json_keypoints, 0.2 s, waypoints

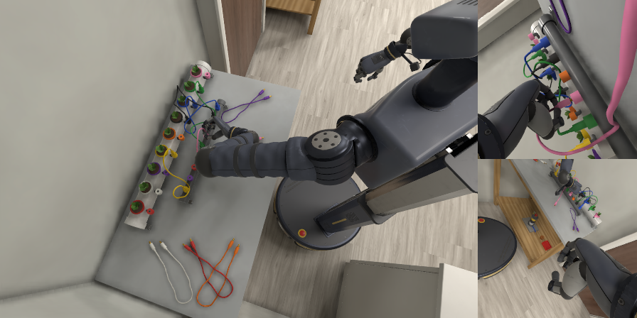R 307 -280 140, 0 0 -100, 34 94 0, 12, tips 18 28 107, 18 66 108, 6 44 74, -10 41 66, -21 39 60. L 507 409 102, 34 93 -17, -94 34 0, 0, tips 18 -38 105, 19 -53 107, 6 -45 62, -10 -43 56, -22 -41 51. Base. Camera -9 483 1106, 30 -13 -94, -54 -84 -5
{"right": {"points": [306.9, -280.0, 259.8, 301.9, -295.0, 139.8, 312.8, -265.3, 139.8], "thumb": [17.8, 28.1, 106.7], "index": [17.9, 65.5, 108.2], "middle": [5.9, 43.8, 74.3], "ring": [-9.8, 40.7, 66.0], "little": [-21.4, 38.7, 59.6]}, "left": {"points": [466.2, 297.9, 122.3, 497.5, 412.3, 101.6, 516.3, 405.5, 101.7], "thumb": [17.7, -37.7, 105.2], "index": [19.1, -53.0, 106.7], "middle": [6.4, -45.1, 62.4], "ring": [-10.0, -43.4, 55.7], "little": [-21.7, -41.5, 50.9]}, "base": [0.0, 0.0, 0.000]}

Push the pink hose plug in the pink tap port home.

{"right": {"points": [307.9, -279.1, 259.4, 302.8, -294.2, 139.5, 313.6, -264.7, 139.4], "thumb": [17.8, 27.9, 106.7], "index": [17.9, 65.6, 108.1], "middle": [5.8, 43.8, 74.5], "ring": [-9.9, 40.8, 65.5], "little": [-21.2, 38.7, 59.6]}, "left": {"points": [463.3, 298.7, 108.5, 494.5, 413.1, 87.6, 513.3, 406.2, 87.6], "thumb": [20.4, -54.8, 94.8], "index": [23.2, -36.2, 95.4], "middle": [6.4, -44.3, 63.2], "ring": [-10.1, -43.7, 55.4], "little": [-21.0, -40.6, 51.6]}}
